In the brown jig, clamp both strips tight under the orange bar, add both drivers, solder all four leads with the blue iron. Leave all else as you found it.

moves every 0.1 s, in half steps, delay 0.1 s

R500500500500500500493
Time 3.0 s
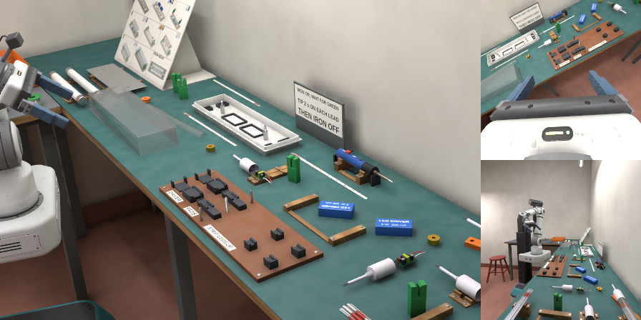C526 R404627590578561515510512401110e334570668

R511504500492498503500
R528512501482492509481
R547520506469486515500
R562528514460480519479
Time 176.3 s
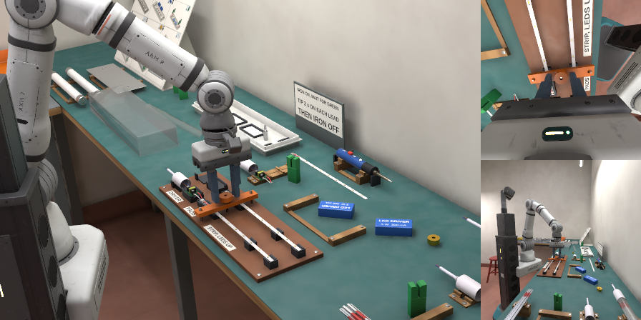C526 R480679578500600500405500467035e402569581

R500500500500612500500
R500500500500612500500
R500500500498612501500
R500500500498612501500
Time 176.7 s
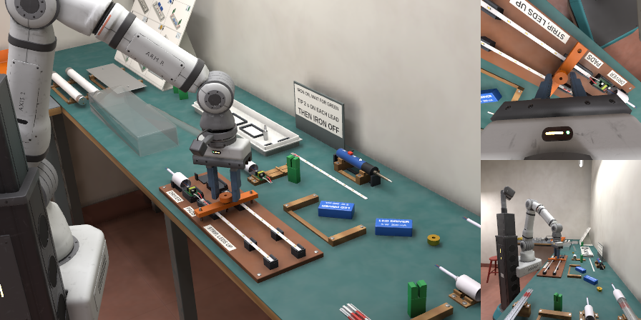C526 R480679578500600500412500547035e402569581

R501500502500612500500
R500500500500612500500
R500500500500612500500
R500500500498612501500
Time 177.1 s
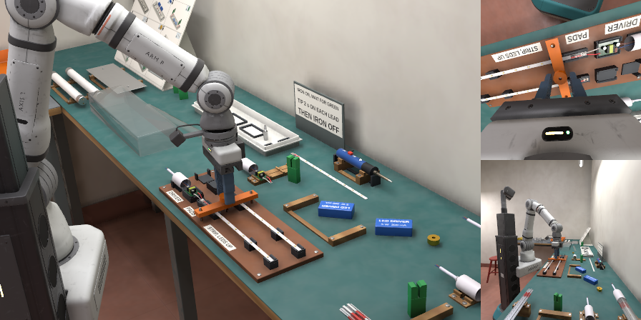C526 R480679578500600500475500597035e402569581

R500498500498612501500
R500500500500612500500
R500500500500612500500
R500500500500612500500
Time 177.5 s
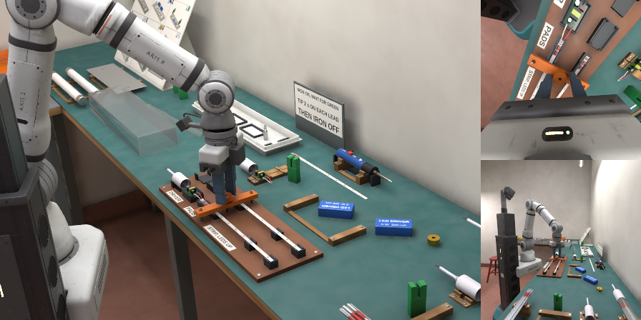C526 R480679578500600500554500584035e402569581

R500500500498612501500
R500500500498612501500
R500500500500610500500
R500500500499610498500
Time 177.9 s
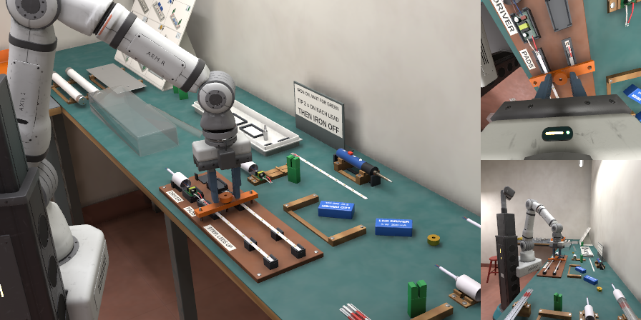C526 R480679578499600500598500518035e402569581

R500498500497612499500
R501498502498612501500
R500500500500612500500
R500500500500608500500
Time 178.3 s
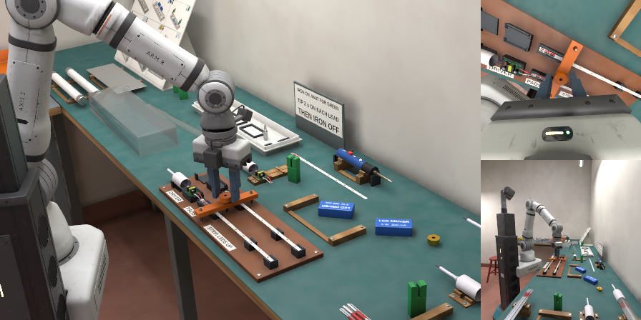C526 R480679578500600500580500440035e402569581

R498500501500590500500
R500500500500564500500
R500500500500534500500
R500500500498512501500
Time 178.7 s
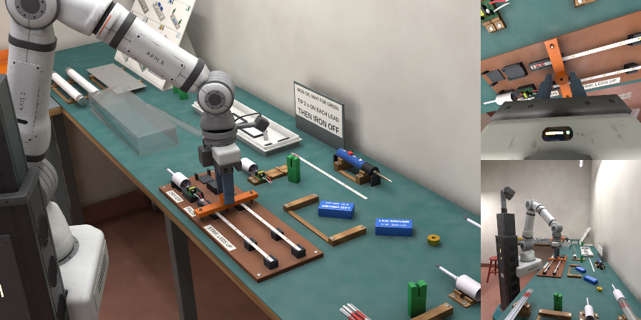C526 R479679578500600501527501404035e402569581

hold
R500500500500500500465
hold
hold
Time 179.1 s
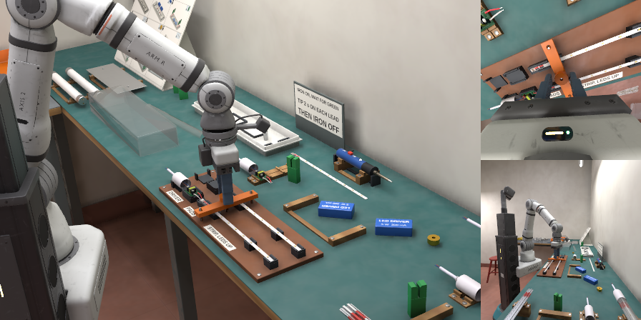C526 R480679578500600500522500402035e402569581

hold
hold
hold
R501498502500496500500
R501498502500476500500
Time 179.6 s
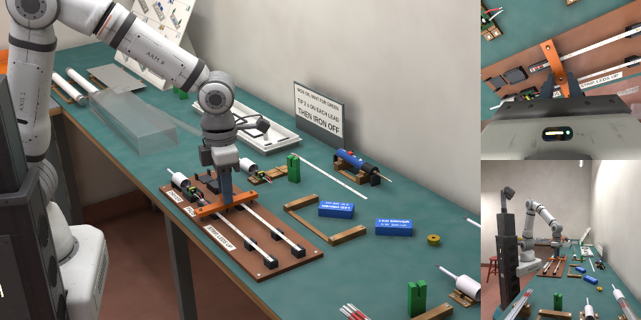C526 R480679578500600500522500402026e402569581

R501498502500452500500
R501498502502424499500
R501498502502400499500
R501498502502388499500
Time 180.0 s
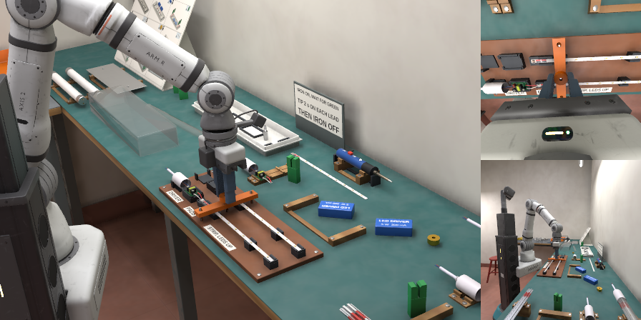C526 R480679578500600500560500420026e402569581

R501498502502388499500
R501498502503388501500
R501498502503388501500
R501498502503388501500
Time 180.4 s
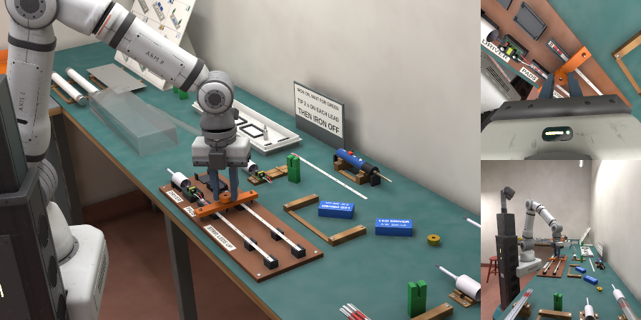C526 R479679578500600500600500490026e402569581

R501498502503388501500
R501498502503388501500
R501498502503388501500
R501498502503388501500
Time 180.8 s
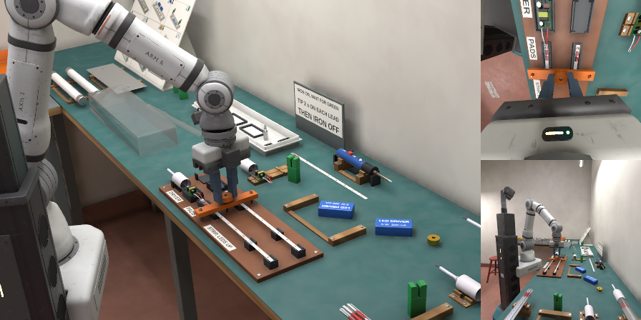C526 R479679578500600500575500566026e402569581

R501498502502390499500
R503498501502390499500
R503498501502388499500
R503498501502388499500
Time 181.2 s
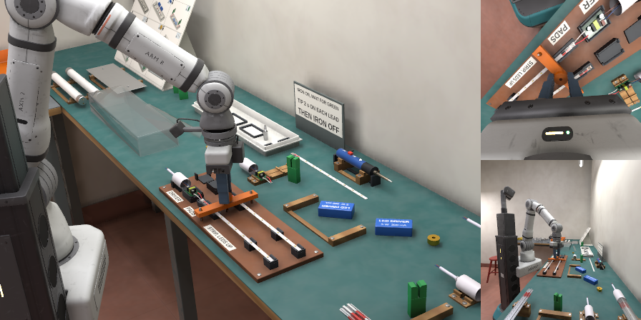C526 R479679578500600500503500600026e402569581

R501498502502388499500
R501498504503388501500
R501498504503388501500
R501498504503388501500
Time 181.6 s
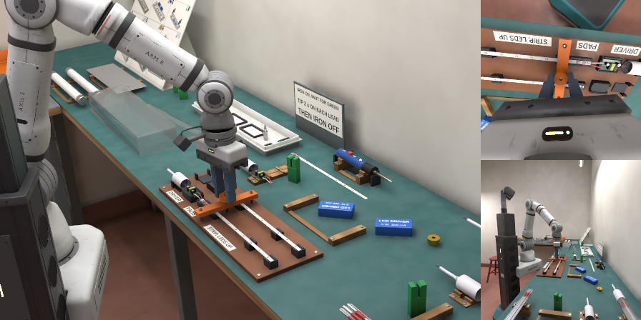C526 R479679578500600499429500570026e402569581

R501498504503388501500
R501498504503388501500
R501498504503388501500
R501498504503388501500
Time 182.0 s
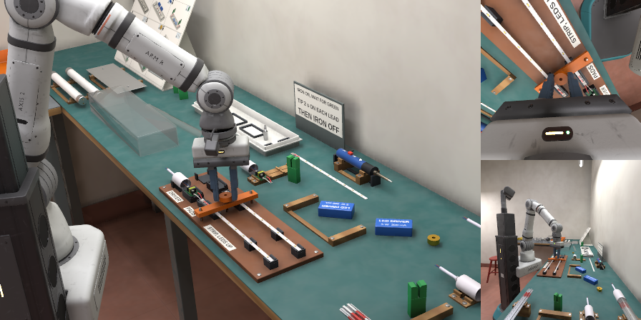C526 R479679578500600499400500495026e402569581

R501498504503388501500
R501498504503388501500
R501498504503392501500
R499500503503410501500
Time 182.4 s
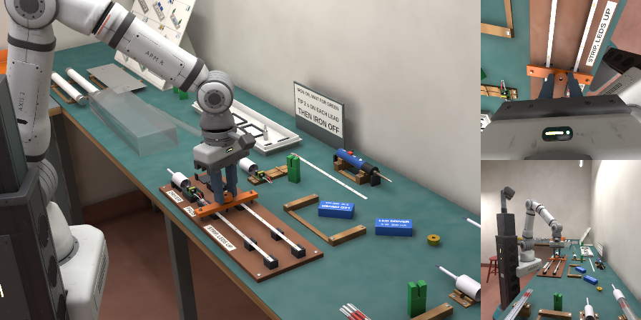C526 R480679578500600500435500424026e402569581

R499500503503436501500
R499500503501466502500
R499500503501488502500
hold
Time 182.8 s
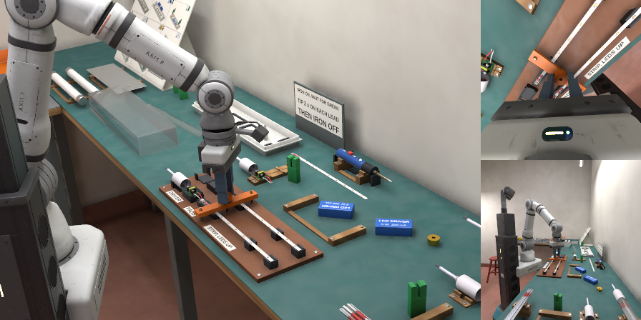C526 R480679578500600500470500405026e402569581

hold
R499500503500500500510
R499500503500500500509
hold
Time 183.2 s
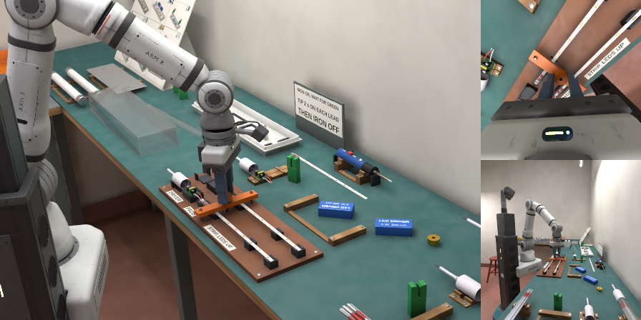C526 R479679578500600500471500404032e402569581

hold
R500498500503506501500
R500498500500524500500
R502500499500548500500
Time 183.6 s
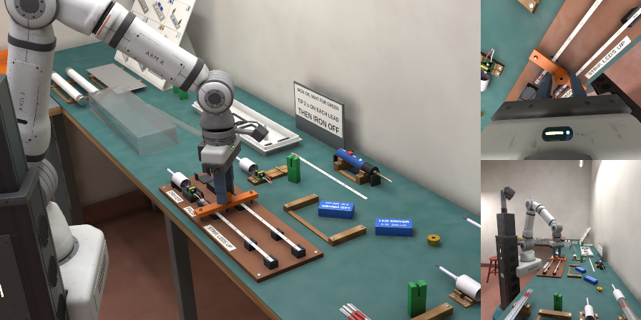C526 R479678578500600500467500405035e402569581

R500500500500576500500
R500500500500600500500
R500500500498610501500
R500500500498612501500
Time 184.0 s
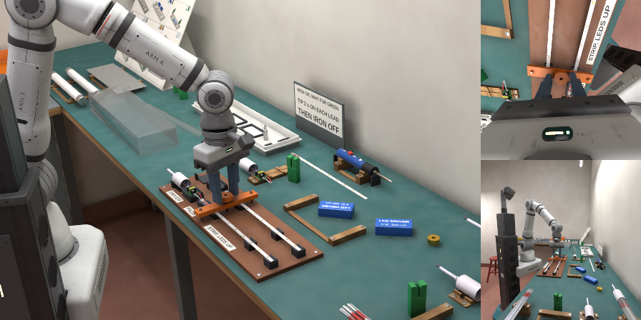C526 R480678578500600500420500441035e402569581

R500500500500612500500
R500500500500612500500
R500500500498612501500
R500500500498612501500
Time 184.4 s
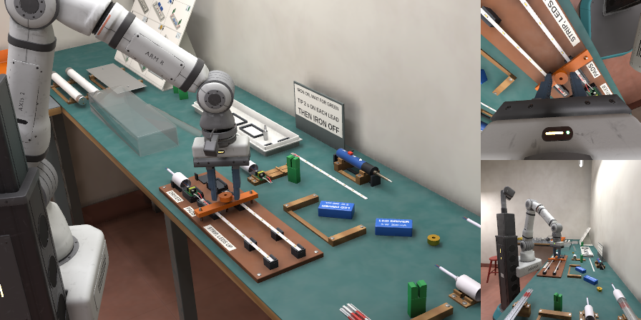C526 R480679578500600500402500519035e402569581

R500500500500612500500
R500500500500612500500
R500500500498610501500
R500498500498610501500
